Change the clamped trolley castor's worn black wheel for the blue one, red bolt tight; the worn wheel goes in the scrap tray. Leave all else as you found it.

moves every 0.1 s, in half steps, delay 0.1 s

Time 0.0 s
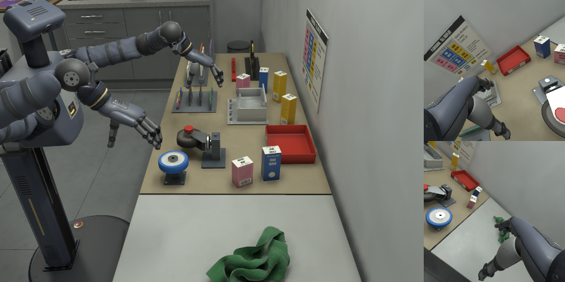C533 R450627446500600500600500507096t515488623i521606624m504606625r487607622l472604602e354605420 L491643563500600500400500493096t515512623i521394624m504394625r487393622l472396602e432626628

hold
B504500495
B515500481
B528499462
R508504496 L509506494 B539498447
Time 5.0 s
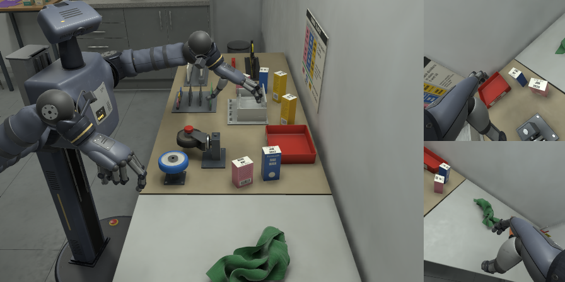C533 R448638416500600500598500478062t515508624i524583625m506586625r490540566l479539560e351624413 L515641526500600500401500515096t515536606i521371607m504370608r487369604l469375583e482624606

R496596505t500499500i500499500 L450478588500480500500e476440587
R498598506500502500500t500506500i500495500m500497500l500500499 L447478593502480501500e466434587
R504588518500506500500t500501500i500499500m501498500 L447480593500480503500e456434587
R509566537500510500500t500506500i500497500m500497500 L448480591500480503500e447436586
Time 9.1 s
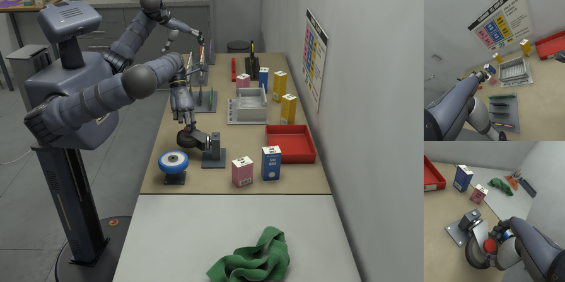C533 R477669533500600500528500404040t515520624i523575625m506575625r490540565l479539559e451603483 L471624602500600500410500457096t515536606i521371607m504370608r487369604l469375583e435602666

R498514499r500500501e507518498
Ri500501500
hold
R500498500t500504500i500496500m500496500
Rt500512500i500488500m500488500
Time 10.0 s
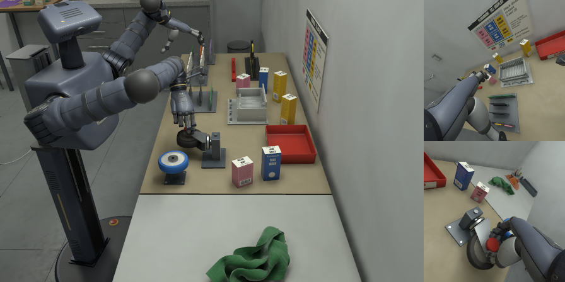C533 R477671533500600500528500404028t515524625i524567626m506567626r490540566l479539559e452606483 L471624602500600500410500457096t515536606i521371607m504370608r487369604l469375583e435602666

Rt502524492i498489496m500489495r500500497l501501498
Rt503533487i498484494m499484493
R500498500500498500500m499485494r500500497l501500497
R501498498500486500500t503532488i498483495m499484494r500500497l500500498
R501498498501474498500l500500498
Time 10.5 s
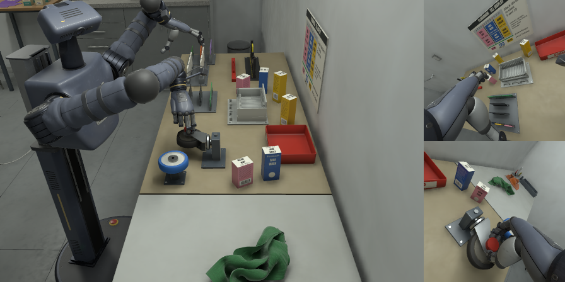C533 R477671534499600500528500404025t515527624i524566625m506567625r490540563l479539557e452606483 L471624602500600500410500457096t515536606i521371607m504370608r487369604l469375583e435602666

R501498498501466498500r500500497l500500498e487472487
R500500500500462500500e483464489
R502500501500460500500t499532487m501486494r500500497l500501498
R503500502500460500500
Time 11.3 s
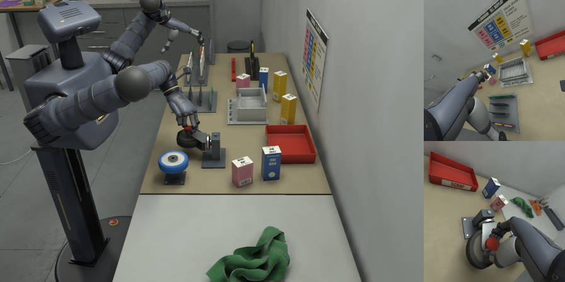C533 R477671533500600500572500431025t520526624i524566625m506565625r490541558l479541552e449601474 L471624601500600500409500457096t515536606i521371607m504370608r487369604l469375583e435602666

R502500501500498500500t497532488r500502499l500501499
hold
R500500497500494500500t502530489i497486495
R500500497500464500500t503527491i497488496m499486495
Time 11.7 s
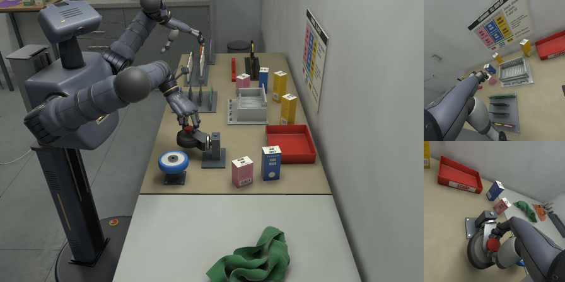C533 R477671534500600500575500434025t512526624i525565625m506567625r490542556l478542551e448601474 L471624602500600500410500457096t515536606i521371607m504370608r487369604l469375583e435602666

R500500497500432500500t504525491i497489496m499487495e482500441
R500500497502410501500t504524493i498490497m500488496
R500500497500396500500t504523493i498490497e468522400
R500500497500392500500t503522493m500489496
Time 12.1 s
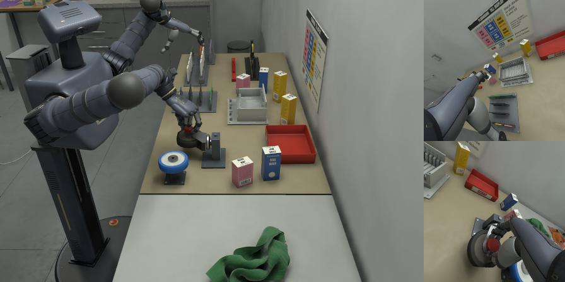C533 R477671534499600500599501483025t513526624i524565625m506567625r490543556l478542551e443603457 L471624602500600500410500457096t515536606i521371607m504370608r487369604l469375583e435602666

R500500497500394500500i498490497e462538408
R500500497501404498500t501522494m500490496e463524429
R501500498503414500500
R501500498502420501500t500521494
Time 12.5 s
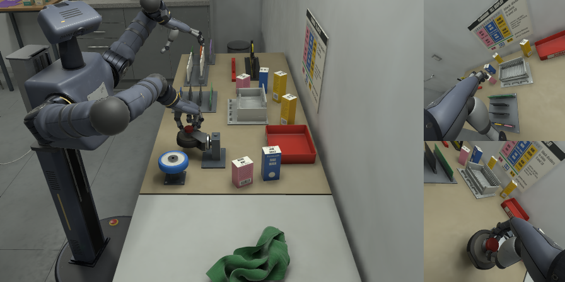C533 R477671533500600499583500556025t515526624i525566625m506567625r490543556l478542551e437609441 L471624602500600500409500457096t515536606i521371607m504370608r487369604l469375583e435602666

R501500498502424501500t501521494
R501500498500424500500e503534487
R501500498501422498500
R501500498502418501500
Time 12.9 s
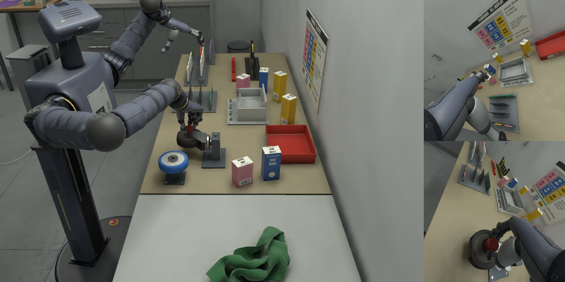C533 R477671533500600499545501589025t515526624i525566625m506567625r490543556l478542551e437615438 L471624602500600500410500457096t515536606i521371607m504370608r487369604l469375583e435602666

R501500498502414501500
R501500498502406501500e542546544
R501500498500398500500
R502500501500392500500
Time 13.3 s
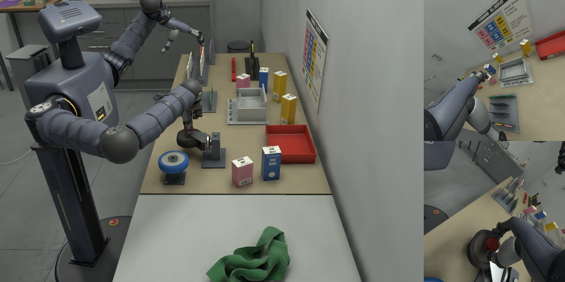C533 R477671533500600500481500598025t515526624i525566625m506567625r490543556l478542551e443627443 L471624602500600500410500457096t515536606i521371607m504370608r487369604l469375583e435602666

R502500501500392500500e549516590
R500500500500392500500
R500500500499392502500t501516495i498491497m500491497e536492598
R502500501499400502500t501506499i499497499m500497499e525470589
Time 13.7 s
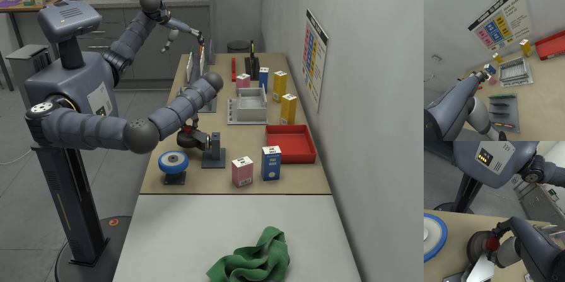C533 R477671533501600501411500545025t515526624i525566625m506567625r490543556l478542551e455631467 L471624602500600500410500457096t515536606i521371607m504370608r487369604l469375583e435602666

R500500500498414499500t500499500i500501500m500501500e512454570
R500498500498448499500t500498500i500502500m500502500
R500500500499482502500t499497500i500503500m500503500e501484518
Rt499496500i500504500m500504500
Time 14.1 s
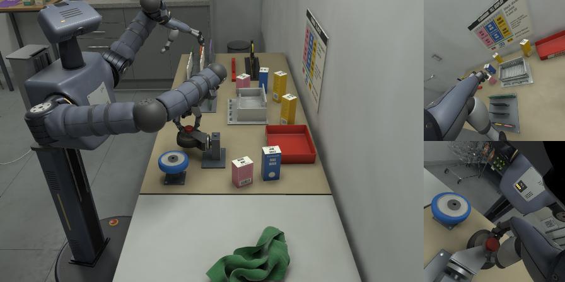C533 R477671533500600500400500496029t516524624i525568625m506569625r490543556l478542551e456625476 L471624602500600500410500457096t515536606i521371607m504370608r487369604l469375583e435602666

Rt499493500i500508500m500507500r500498503l500499501
Ri499506500r500498506l501498505
Rt500497500r500498506l500498504
R500500500500504500500m500501500r500500503l501498506
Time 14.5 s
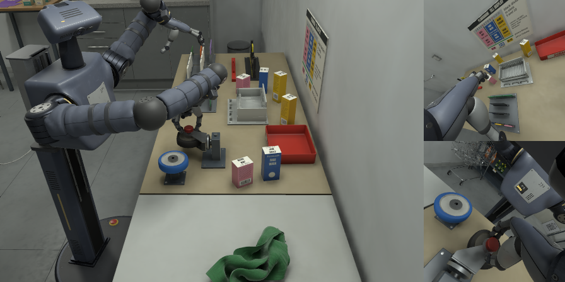C533 R477671533500600500400500495042t514518624i525575625m506575625r490541559l478541552e456624476 L471624602500600500410500457096t515536606i521371607m504370608r487369604l469375583e435602666

R500500500500532500500r500500502
R498500499500566500500r500500502l501499504
R500500497500590500500r500499503e478498423
R500498497500604500500r500500502
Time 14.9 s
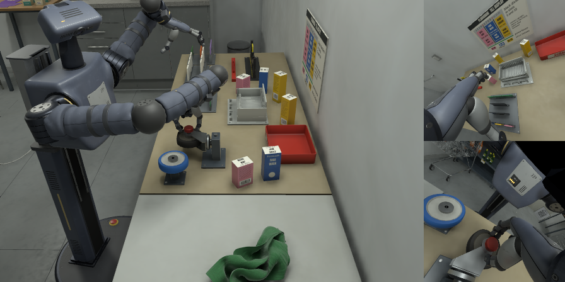C533 R477671534500600500402500520044t515518624i524576625m506576625r490540563l479539558e455625471 L471625602500600500410500457096t515536606i521371607m504370608r487369604l469375583e435602666

R498498499500608500500r500500502e460486407
R498498499501608498500
R500498500501608498500e446468416
R500498500500608500500
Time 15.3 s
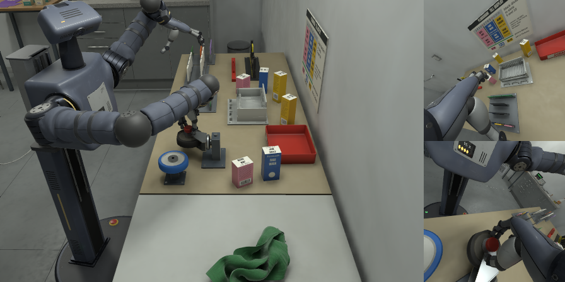C533 R477671533500600499447501584044t515518624i524576625m506576625r490540566l479539560e447622452 L471625602500600500410500457096t515536606i521371607m504370608r487369604l469375583e435602666

R500498500500602500500e447430457
R499500502501592498500
R499498502501582498500e455404506
R497498500503570500500
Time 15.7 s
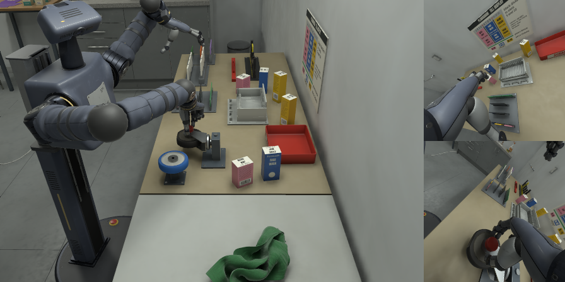C533 R477671533500600499521501598044t515518624i524576625m506576625r490540566l479539560e436608442 L471624601500600500409500457096t515536606i521371607m504370608r487369604l469375583e435602666

R499500502500564500500e460382562
R499500502500560500500e456368600
R500498500500556500500
R500498500500554500500e463422595
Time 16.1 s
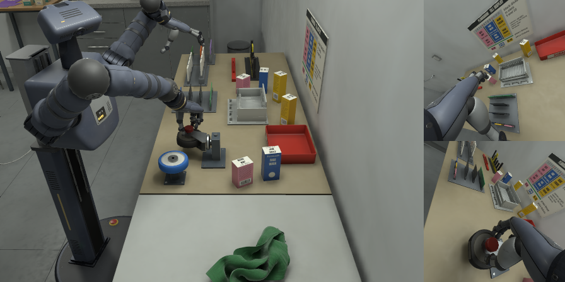C533 R477671533500600500565500576044t515518624i524576625m506576625r490540566l479539560e427583455 L471624601500600500410500457096t515536606i521371607m504370608r487369604l469375583e435602666

R500500500500552500500e484466553
R501500498500550500500e504498518
R501500498502562501500e522516501
R500502500502584501500e544532506
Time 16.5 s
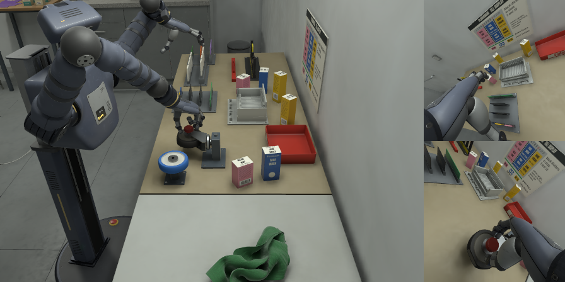C533 R477671533500600499592500540044t515518624i524576625m506576625r490540566l479539560e424574468 L471624602500600500410500457096t515536606i521371607m504370608r487369604l469375583e435602666

R500500503500602500500e560544520
R500498503498608499500e565550540
R499500502500610500500
R500502500500610500500e535518582
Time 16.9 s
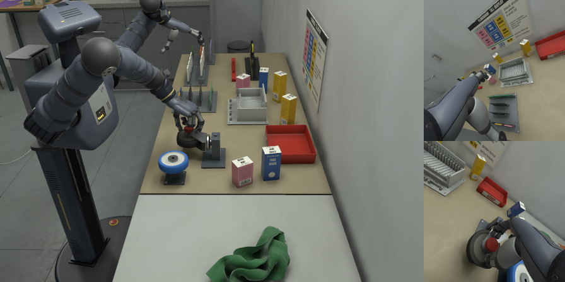C533 R477671533500600500597500475044t515518624i524576625m506576625r490540566l479539560e434581472 L471624602500600500410500457096t515536606i521371607m504370608r487369604l469375583e435602666

R499500502499604502500e548544559
R498500503500592503500e559574528
R498502499500568503500t500508500i500492500m500492500e551574509
R500502497499536502500t500512500i500488500m500488500e530548500
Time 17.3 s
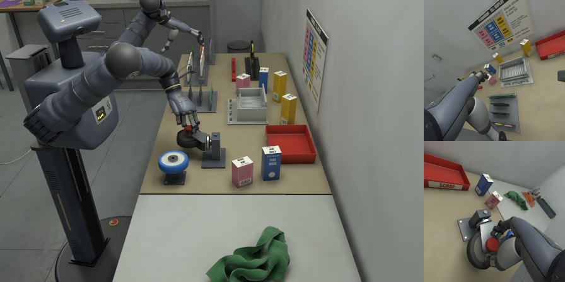C533 R477671534501600500552500414044t515518624i524576625m506576625r490540566l479539560e444591484 L471624602500600500410500457096t515536606i521371607m504370608r487369604l469375583e435602666

Rt500512500i500488500m500488500
R497500500500502500500t501501500i500500499m500500499
Rt501508498i499499499m500499498r500500498l500501499
Rt501516495i498494497m500495496r500500497l500500497
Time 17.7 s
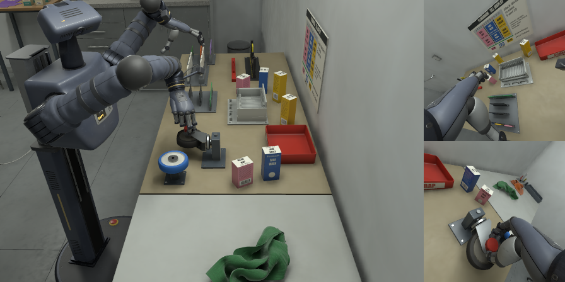C533 R477671533500600500537500407029t515524625i524568625m506568626r490540566l479539560e448597484 L471624602500600500410500457096t515536606i521371607m504370608r487369604l469375583e435602666

R501502498500484500500t501519494i498491498m500492497l501500497e504510485
R501500498500450500500r500500497l501500497
R500500497500420500500t501519495i499489498m500491498r500500497l501501497
R500500497500404500500t501519494
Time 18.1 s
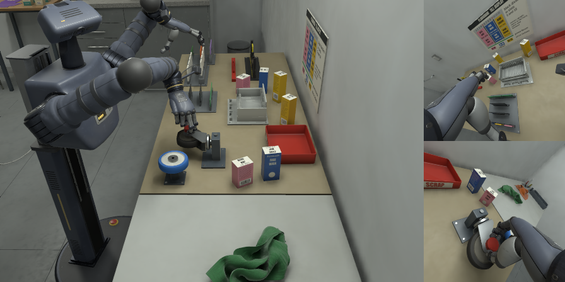C533 R477671534500600500553500415026t515526624i523568625m506567624r490540563l479539556e448598481 L471625602500600500410500457096t515536606i521371607m504370608r487369604l469375583e435602666

R501500498502396501500r500500497l500500498
R501500498502392501500t501520494l500500498e472514401
R500500500500392500500r500501497l500500498
R500500500500394500500e467534402
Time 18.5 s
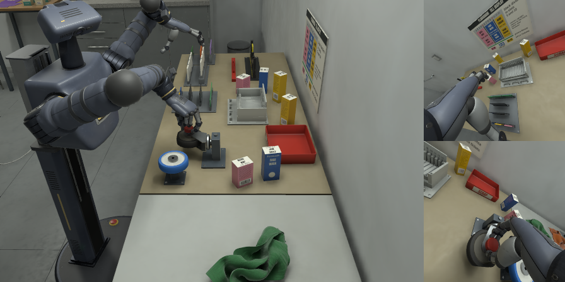C533 R477671533499600500597500476026t515526624i524567625m506566625r490540559l479539554e444599462 L471624602500600500409500457096t515536606i521371607m504370608r487369604l469375583e435602666

R500500500502398501500
R498500499503408500500t500520494r499501499l500501499e469538429
R498500499503416500500
R500500500502420501500
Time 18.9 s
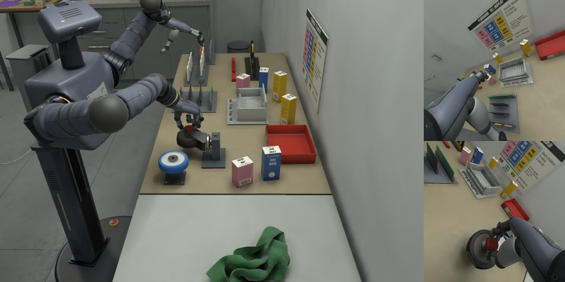C533 R477671533500600499587500550026t516526624i524567625m506567625r490541557l479540552e437607444 L471624602500600500410500457096t515536606i521371607m504370608r487369604l469375583e435602666

R500500500502424501500r500501499l500501499
R500500500502426501500e506538489
R500500500500422500500
R500500500500418500500
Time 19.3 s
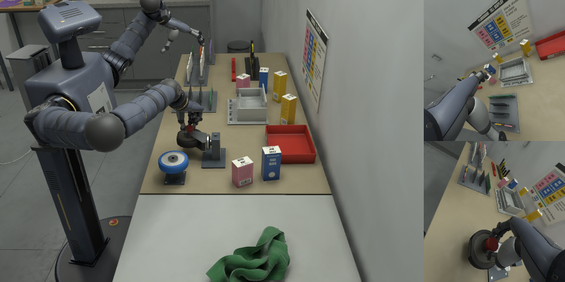C533 R477671533500600500544500590026t515526624i524567625m506567625r490542556l478541551e436615438 L471624602500600500410500457096t515536606i521371607m504370608r487369604l469375583e435602666

R500500500500412500500
R500500500498404499500e545546550
R500500500498396499500
R500500500500392500500e551522582
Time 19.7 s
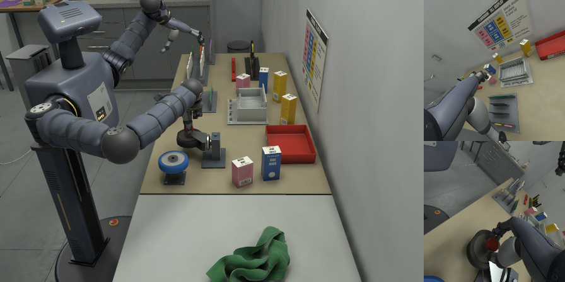C533 R477671533500600500470500595026t515526624i524567625m506567625r490542556l478541551e446630448 L471624602500600500410500457096t515536606i521371607m504370608r487369604l469375583e435602666

R500500500500392500500
R500500500498392499500e541504594
R498500499498396499500t500512497i499494498m500495498e532492590
R498500499498406499500t500502500i500499500m500499500e521466579
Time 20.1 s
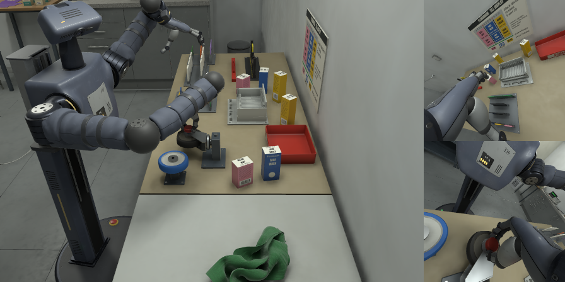C533 R477671533500600501414499551026t515526624i524567625m506567625r490542556l478541551e454632462 L471624602500600500409500457096t515536606i521371607m504370608r487369604l469375583e435602666

R500500500498426499500t500499500i500501500m500501500e510448563
R500500500498462499500t500498500i500503500m500503500
R498500499498490499500t499497500i500504500m500504500
Rt500495500i500507500m500507500r500499501l500499501
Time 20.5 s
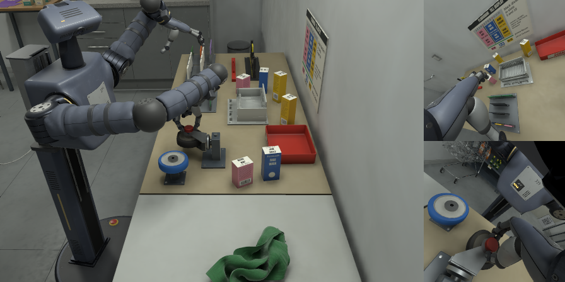C533 R477671534499600501400499501031t515523624i524569625m506569625r490542556l478541551e456625475 L471625602500600500410500457096t515536606i521371607m504370608r487369604l469375583e435602666

Rt500493500i500506500m500506500r500497503l501498503
Rt500496500r500499506l501498505
Rm500502500r500499505
R500500500500510500500
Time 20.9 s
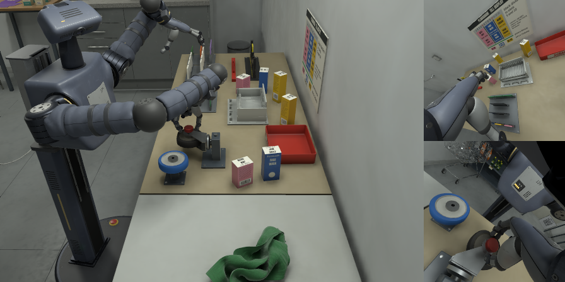C533 R477671533500600500400500501043t515517624i524575625m506575625r490540559l479539554e456625475 L471624602500600500410500457096t515536606i521371607m504370608r487369604l469375583e435602666

R501500498500542500500r500500502l500500502
R501500498500574500500r500500502e483496439
R500500497500594500500r500500502l500500502
R500498497500602500500r500500502l500500502e465490411
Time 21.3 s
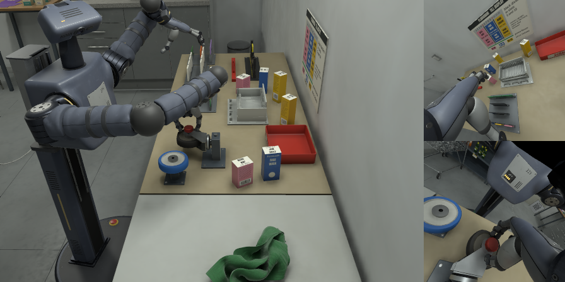C533 R477671534500600500405500530044t515517624i524576625m506576625r490540563l479539557e455625468 L471625602500600500410500457096t515536606i521371607m504370608r487369604l469375583e435602666

R498498499500606500500r500500502
R500498500501608498500r500500502l500500502e450472414
R500500500501608498500
R498498499501604498500e445444443
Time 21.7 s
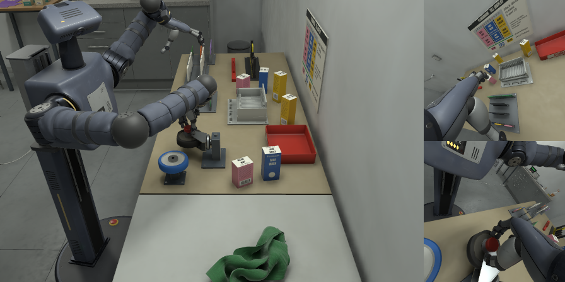C533 R477671533500600499455501589044t515517624i524576625m506576625r490540565l478539559e446621450 L471624602500600500409500457096t515536606i521371607m504370608r487369604l469375583e435602666

R498498499501594498500
R499498502503586500500e453412492
R499500502502576501500
R499500502500566500500
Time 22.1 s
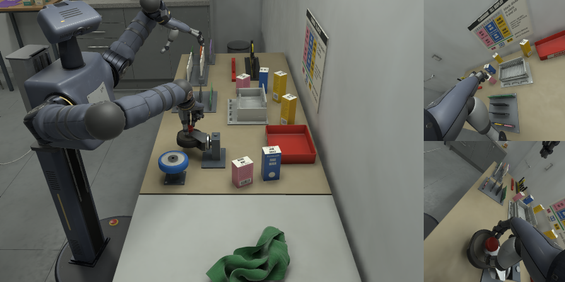C533 R477671533500600500533500594044t515517624i524576625m506576625r490540566l478539560e433600443 L471624601500600500410500457096t515536606i521371607m504370608r487369604l469375583e435602666

R499500502500562500500e460380572
R500498500500560500500
R500498500500556500500
R499500502500552500500e468432589
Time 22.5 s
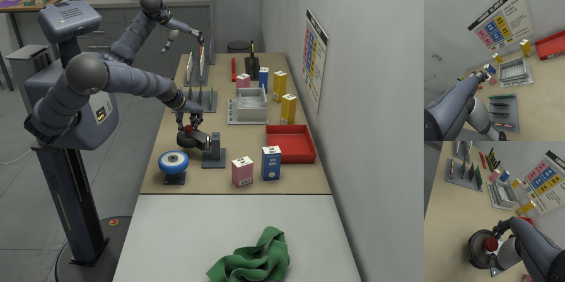C533 R477671533500600500568500573044t515517624i524576625m506576625r490540566l478539560e426581457 L471624601500600500410500457096t515536606i521371607m504370608r487369604l469375583e435602666

R500500500500550500500e490476543
R501500498502552501500e508504509
R501500498502568501500e527522501
R502500501500590500500e548536509
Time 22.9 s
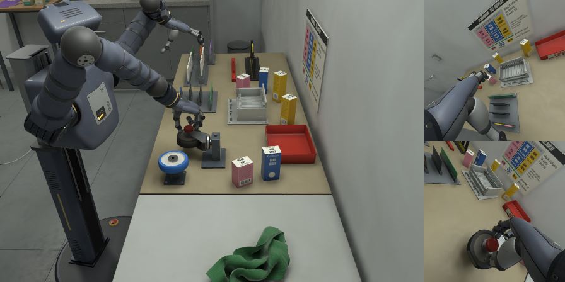C533 R477671533500600500591500542044t515517624i524576625m506576625r490540566l478539560e423573468 L471625602500600500410500457096t515536606i521371607m504370608r487369604l469375583e435602666

R500500503498604499500e565548524
R500500503500608500500e563544546
R500500500500608500500
R500500500499606502500e536524578
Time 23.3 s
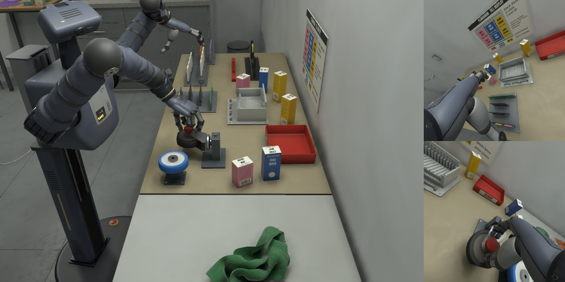C533 R477671533500600500595500469044t515517624i524576625m506576625r490540566l478539560e435582473 L471624602500600500410500457096t515536606i521371607m504370608r487369604l469375583e435602666

R498500503499598502500e551554549
R499502502500586503500t500502500i500498500m500499500e560578520
R500504497500558503500t500510500i500490500m500490500e545566504
R500502497500526500500t500512500i500488500m500489500e524538498
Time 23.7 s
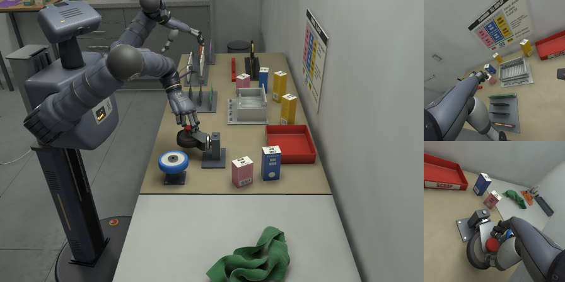C533 R477670534500600500549500413043t515518624i524576625m506576625r490540566l478539560e445592484 L471624602500600500410500457096t515536606i521371607m504370608r487369604l469375583e435602666

Rt500511500i500489500m500488500
R497500500500502500500t501502499i499501499m500502499l501500499
Rt501510497i499499498m500499498r500500497l501500498
R500502500500498500500t501516495i498495498m499496497l501500497
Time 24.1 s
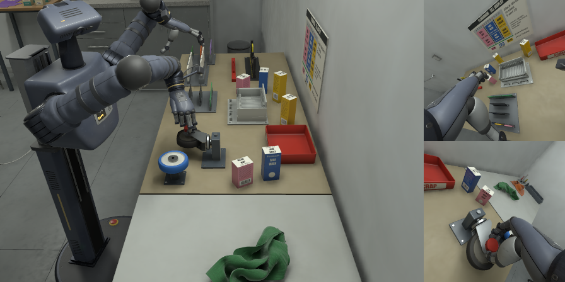C533 R477671533500600500538500408028t515524625i524567626m507567626r490540566l478539560e448597484 L471624602500600500410500457096t515536606i521371607m504370608r487369604l469375583e435602666

R501500498500474500500t500512497i499495499m500496499r500500497
R500498497500440500500t501512497i499494499m500496499r500500497l501500497
R500498497500414500500t501513496i499493498m500495498r500500497e490502434
R500498497500400500500t501515496i499492498m500494498r500500497l501500498
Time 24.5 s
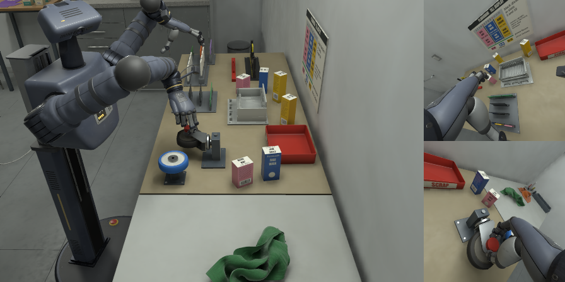C533 R477671534500600500564500423027t516526624i523568625m506568624r490540562l479539556e447597476 L471625602500600500410500457096t515536606i521371607m504370608r487369604l469375583e435602666

R500498497500396500500t500516495r500500497l500500498
R501498498500394500500l500500498
R501498498502392501500t499520495i499489498m500492498r500501497l500500498e467530395
R500498497503392500500l500501498
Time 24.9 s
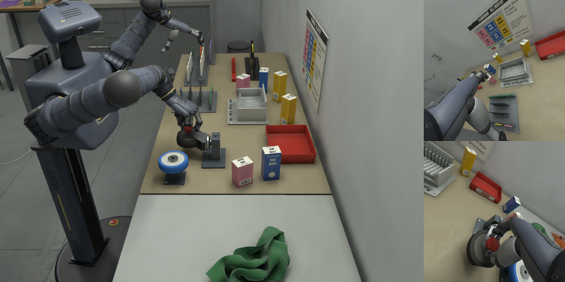C533 R477671533500600499598500482026t516526624i523567625m506567624r491540559l479539554e444600461 L471624602500600500409500457096t515536606i521371607m504370608r487369604l469375583e435602666

R501498498501400498500
R501498498501410498500e472534438
R501498498502416501500t499519494r499501499l500501499
R501500498502422501500
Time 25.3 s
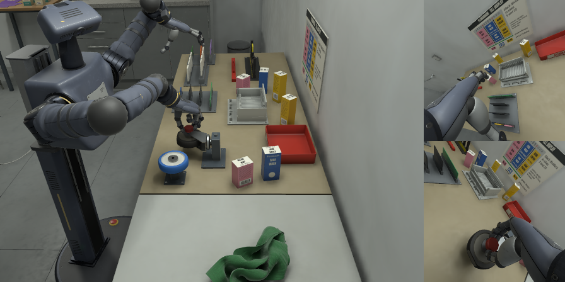C533 R477671533500600499580501561026t516526624i524567626m506567625r491541557l479540552e436609441 L471624602500600500410500457096t515536606i521371607m504370608r487369604l469375583e435602666

R501500498503426500500e499540479
R501498498503424500500t499519494m500491497r500502499l500501499
R503498500500422500500e520554503
R503498500500418500500
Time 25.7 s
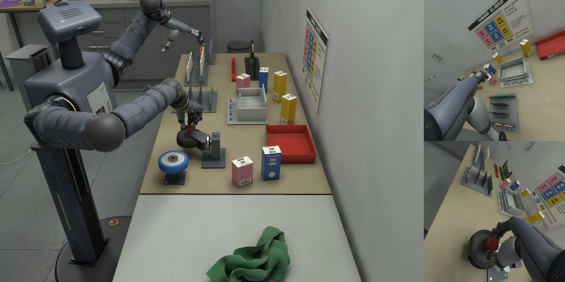C533 R477671533500600500540500592026t515527624i524567626m506567625r490542556l478541551e437617438 L471624602500600500410500457096t515536606i521371607m504370608r487369604l469375583e435602666

R500500500502410501500e537550534
R501500498502402501500
R502498501500394500500
R502498501500392500500e551522584
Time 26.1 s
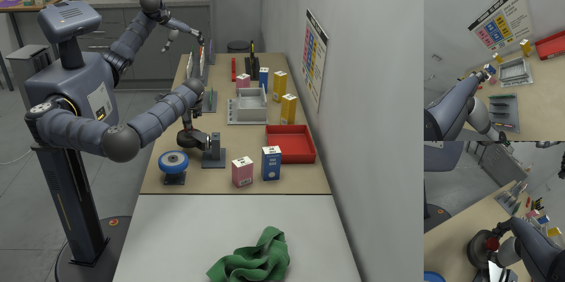C533 R477671533500600500474500597026t515527624i524567626m506568625r490543556l478542550e444628444 L471624602500600500410500457096t515536606i521371607m504370608r487369604l469375583e435602666

R500500500499394502500
R500500500499394502500t499518495i498490497m500491497e540500596
R500498500500398500500t500508498i499495499m500496499e529486587
R499498502498408499500t501500500i500501500m500501500e519470577
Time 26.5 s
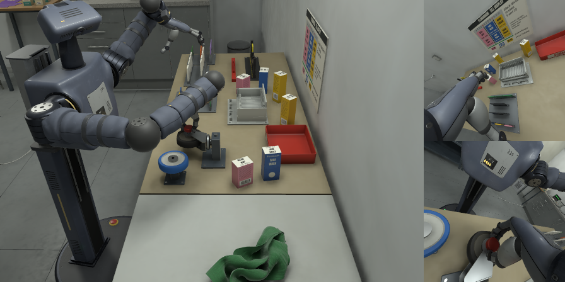C533 R477671533500600500412500547026t514526624i524567626m506568625r490543556l478542550e454631463 L471624602500600500410500457096t515536606i521371607m504370608r487369604l469375583e435602666

R499498502498438499500t501499500i500502500m500502500e508464552
R500500500500474500500t500498500i500503500m500503500
R500500500500494500500t499497500i500504500m500504500
Rt499493500i500508500m500507500r500498502l500499502
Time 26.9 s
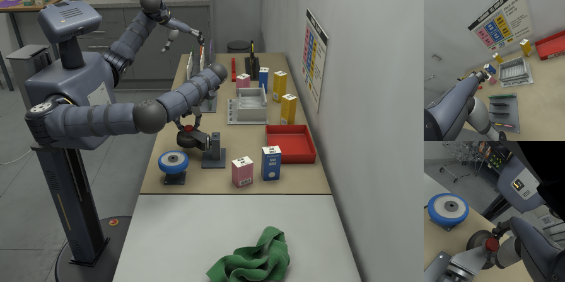C533 R477670533500600501400500502031t516524624i524569626m506570625r490543556l478542550e456626474 L471625602500600500410500457096t515536606i521371607m504370608r487369604l469375583e435602666

Ri500506500m500505500r500499504l500499503
Rt500496500r500497505l501498506
Rm500501500r500499506l501499503
R498500499500520500500
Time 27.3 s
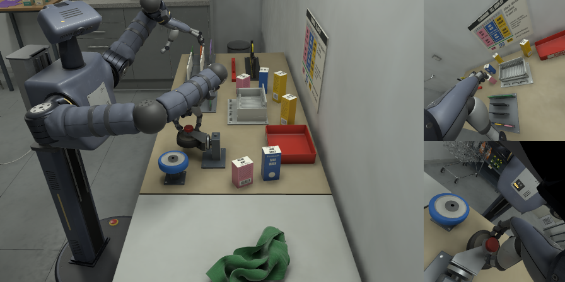C533 R477671533500600500400500502043t515518624i524576626m506576625r490541559l478541554e456626475 L471624602500600500410500457096t515536606i521371607m504370608r487369604l469375583e435602666

R500500497500552500500r500500504l500500502
R500500497500580500500e481498433
R500500497500598500500r500500502
R500498500500604500500l500500502e464490412
